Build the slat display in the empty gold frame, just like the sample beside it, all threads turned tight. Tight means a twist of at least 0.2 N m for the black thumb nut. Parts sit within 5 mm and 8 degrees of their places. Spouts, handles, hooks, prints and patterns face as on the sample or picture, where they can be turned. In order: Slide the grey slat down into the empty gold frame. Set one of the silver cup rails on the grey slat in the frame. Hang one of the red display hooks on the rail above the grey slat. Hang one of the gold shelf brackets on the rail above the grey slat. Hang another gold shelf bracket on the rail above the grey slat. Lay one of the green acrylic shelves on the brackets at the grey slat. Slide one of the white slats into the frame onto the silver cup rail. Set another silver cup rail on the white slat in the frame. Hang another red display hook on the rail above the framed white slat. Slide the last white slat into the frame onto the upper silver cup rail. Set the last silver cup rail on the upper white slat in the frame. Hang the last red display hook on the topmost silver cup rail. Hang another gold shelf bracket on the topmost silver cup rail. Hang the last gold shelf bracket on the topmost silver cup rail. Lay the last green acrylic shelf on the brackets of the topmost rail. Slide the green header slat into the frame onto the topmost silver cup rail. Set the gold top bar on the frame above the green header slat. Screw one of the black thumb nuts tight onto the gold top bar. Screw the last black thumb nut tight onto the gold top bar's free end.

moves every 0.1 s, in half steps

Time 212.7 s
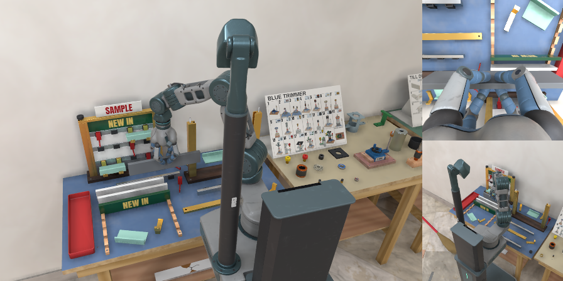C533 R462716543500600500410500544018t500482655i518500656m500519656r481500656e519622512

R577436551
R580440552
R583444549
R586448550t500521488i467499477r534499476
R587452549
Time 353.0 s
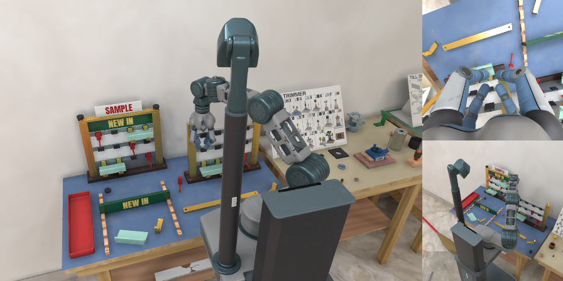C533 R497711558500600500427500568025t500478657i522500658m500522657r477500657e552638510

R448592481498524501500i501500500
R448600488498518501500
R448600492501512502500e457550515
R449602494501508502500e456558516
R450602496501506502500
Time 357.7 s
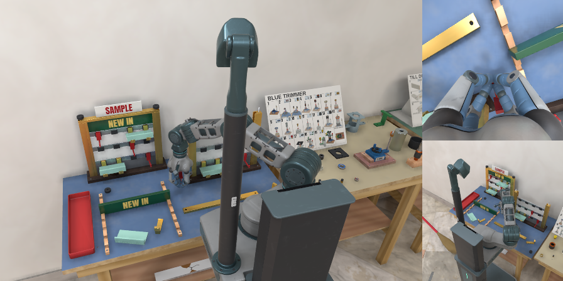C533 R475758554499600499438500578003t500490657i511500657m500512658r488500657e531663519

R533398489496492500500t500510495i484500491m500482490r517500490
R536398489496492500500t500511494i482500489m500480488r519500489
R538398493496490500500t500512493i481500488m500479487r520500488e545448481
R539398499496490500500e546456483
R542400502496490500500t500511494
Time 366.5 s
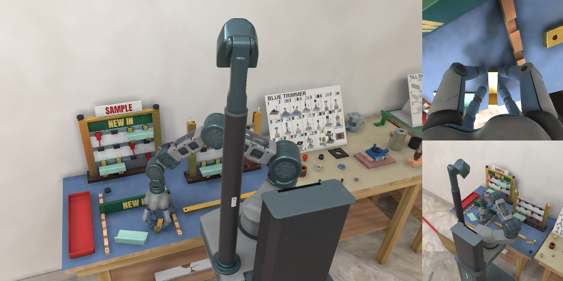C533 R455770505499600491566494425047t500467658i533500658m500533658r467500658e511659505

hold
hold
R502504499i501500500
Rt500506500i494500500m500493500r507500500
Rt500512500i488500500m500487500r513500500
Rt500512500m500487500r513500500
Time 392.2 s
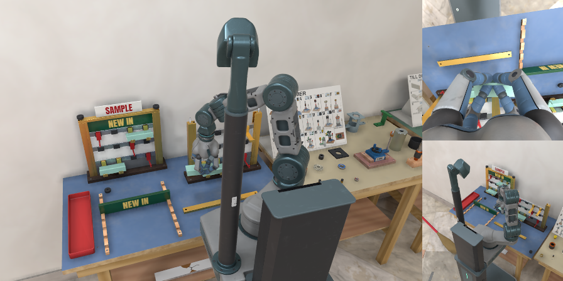C533 R504719531497600506416494554009t500487656i513500657m500514656r486500657e560620500

R593450574503488498500t500512494
R592456579503490498500
R591462585503492498500
R591470589503494498500
R589480593502494499500
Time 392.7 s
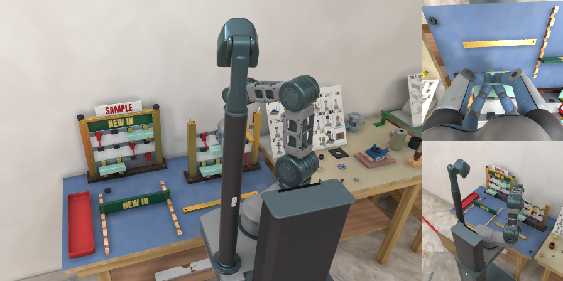C533 R528709553497600508412493546009t500487656i513500657m500514656r486500657e574618496

R584490596502494499500
R578498595502496499500
R571504590
R556508578504498500500e504518540
R541510562
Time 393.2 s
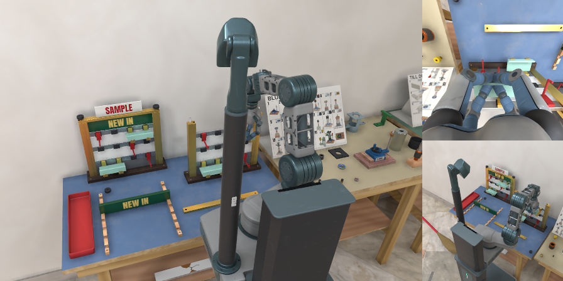C533 R547710576496600509410493543009t500487656i513500657m500514656r486500657e575621506

R527506540502500499500
R512504523
R505504511
Rm499479487
R501500502
hold
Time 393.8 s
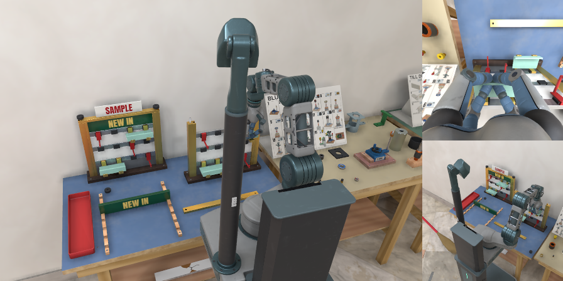C533 R550710581497600509410493543008t500486656i513500657m500514656r486500657e575623510

hold
hold
R498502504
R496504509
R496508512
R498512508
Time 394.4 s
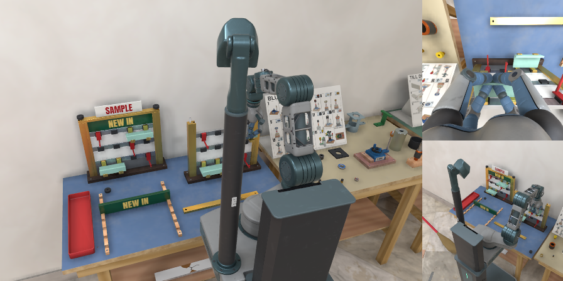C533 R550712582497600509410493543008t500486656i513500657m500514656r486500657e574624511

R499514503
R498512501
R499510498
R501506497
R502504496
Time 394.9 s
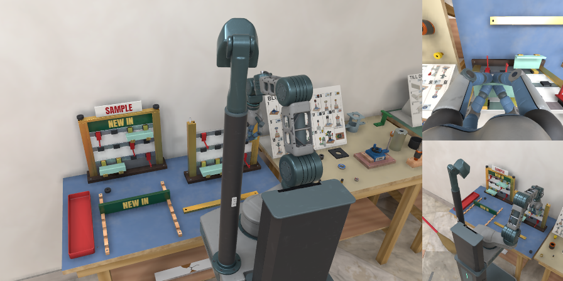C533 R550714582497600509410493543008t500486656i513500657m500514656r486500657e574624512

hold
R500500500
R500500500497500499500
hold
hold
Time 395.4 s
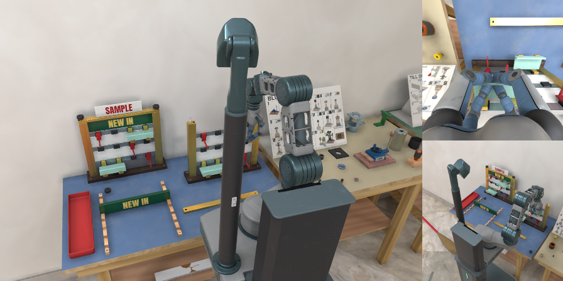C533 R550715582497600508410494543008t500486656i513500657m500514656r486500657e574624513

Rt500509495i485500491m499484491r516500491
Rt500503498i495500497m500495497r506500497
Rt500499500i501500500m500501500r499500500
Rt500497500i503500500m500503500r497500500
Rt500495500i505500500m500505500r495500500
Rt500494500i507500500m500506500r494500500
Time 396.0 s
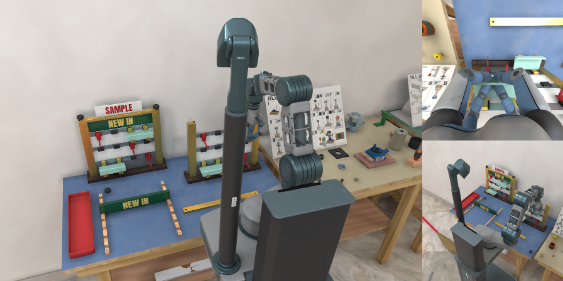C533 R550715582497600508410494543015t500483656i516500657m500517656r483500657e574624513

Rt500493501i507500501m500507501r493500501
Rt500497501i504500501m500504501r496500501
Rm500501501
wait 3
R500484500
R497468499
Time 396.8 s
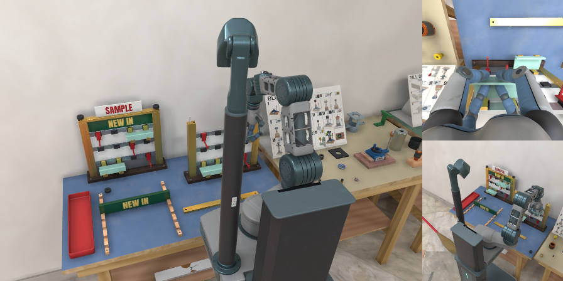C533 R550714582497600508410494543025t500478657i522500658m500522658r477500658e574624512

R491462496
R479468489t500494500i505500500m500506500r495500500
R449480475t500493500i506500500m500507500r494500500
R418492459497500499500
R395498450
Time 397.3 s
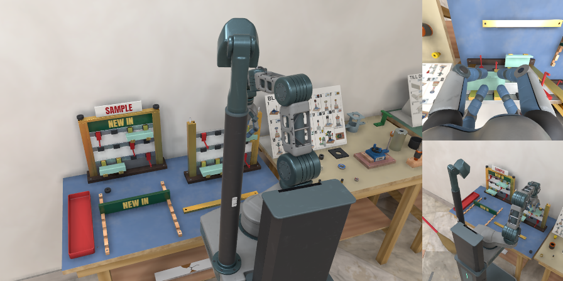C533 R539707577497600508410494543037t500472657i527500658m500528658r473500658e571622509

R386500446497500499500m500501500
R384502443497500499500
R381502442497500499500
R381504442497500499500
R384504443497500499500
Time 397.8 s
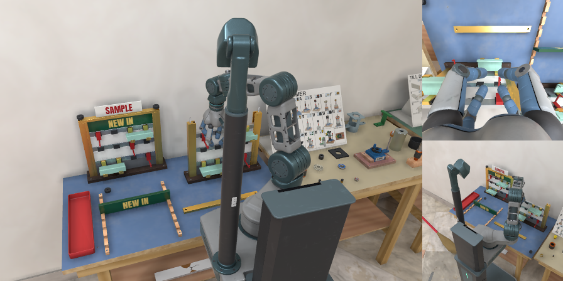C533 R508707562498600506410496544039t500471657i528500658m500529658r472500658e559621510

R385508445497500499500e437516513
R383514446496500500500
R386524446
R384532450498498501500
R386540454498498501500
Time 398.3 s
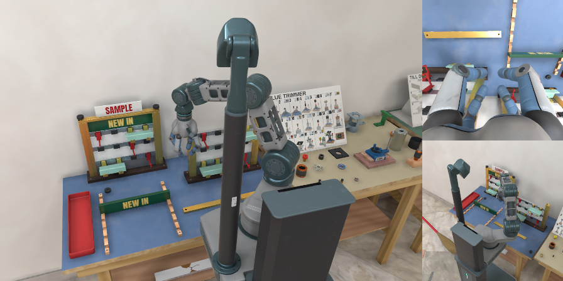C533 R477712548499600503410498544039t500471657i528500658m500529658r472500658e539626513

R391548455497500499500
R395560457
R396568459498500501500
R402574465e411556504
R407580469498500501500e412562503
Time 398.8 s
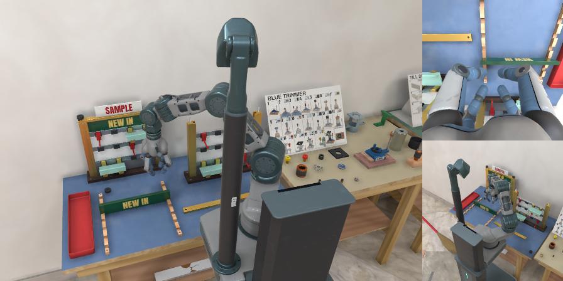C533 R449728536501600501410500544039t500471657i528500658m500529658r472500658e513637515

R414582472e411558501
R419578476e419556499
R433566480499500503500
R451552486
R467534492
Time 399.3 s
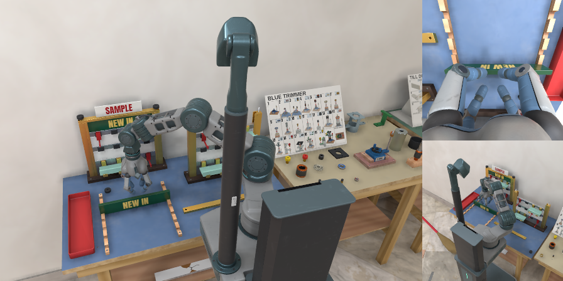C533 R430747530501600500410501544039t500471657i528500658m500529658r472500658e493651515

R481520496
R492508498
hold
hold
R500500500
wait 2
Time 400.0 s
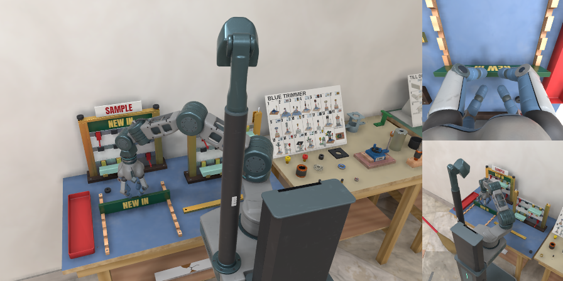C533 R427750529500600500410500544039t500471657i528500658m500529658r472500658e490653515

hold
R503514501
R503530501
R502540499
R502542499
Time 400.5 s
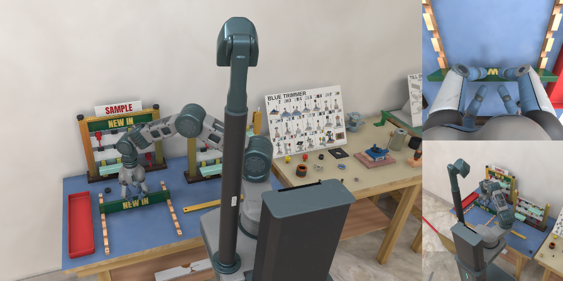C533 R427755529500600500410500544039t500471657i528500658m500529658r472500658e489656515

R500534500
R500524500
R500512500
hold
hold
Rt500506500i493500500m500493500r507500500
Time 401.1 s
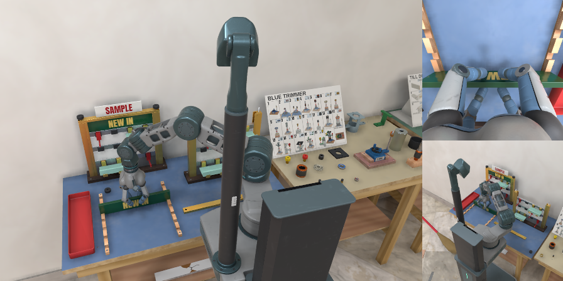C533 R427761529500600500410500544039t500471657i528500658m500529658r472500658e488658516

Rt500512500i487500500m500487500r513500500
R500500500t500512500
Rt500503499i495500498m500495498r505500498
Rt500509493i482500488m500482488r518500488
Rt500519487i469500478m500469478r532500478
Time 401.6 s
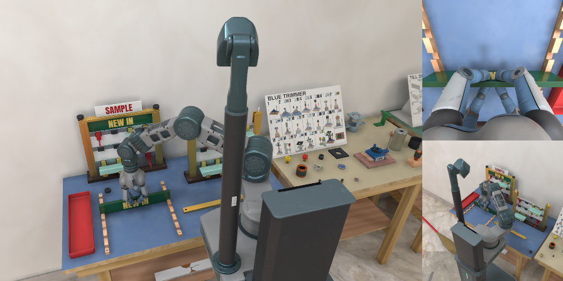C533 R427761529500600500410500544023t500479658i521500659m500521659r479500659e488658516

Rt500522485i465500474m500465474r535500474
Rt500521487m500466476r534500476
Ri466500476r534500476
hold
hold
R500482500
